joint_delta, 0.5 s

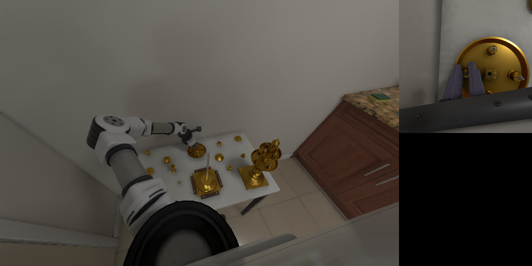R joints -32 97 130 91 62 28 36, 778 -129 28, 11 -42 -90, -96 -27 0, 12. Torso joints 672. Base. Head -14 48. Camera 246 -19 741, 65 -16 -74, -25 -97 0

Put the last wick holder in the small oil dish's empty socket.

R494508498508499501497510 B500500500
